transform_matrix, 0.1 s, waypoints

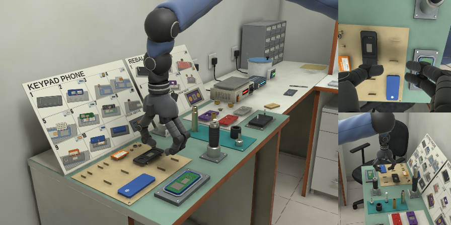R 675 -117 69, -1 0 -100, -98 21 1, 47, tips 0 -35 158, 15 34 160, -15 34 160. Camera 268 653 508, 41 -84 -35, -90 -43 -3
matrix: -0.206 -0.979 -0.010 0.675 -0.979 0.206 -0.003 -0.117 0.005 0.009 -1.000 0.069; gripper: 0.047; thumb: 0.000 -0.035 0.158; index: 0.015 0.034 0.160; middle: -0.015 0.034 0.160

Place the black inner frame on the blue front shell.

matrix: -0.202 -0.979 0.003 0.733 -0.979 0.202 -0.008 -0.147 0.007 -0.004 -1.000 0.059; thumb: 0.000 -0.036 0.158; middle: -0.015 0.033 0.160
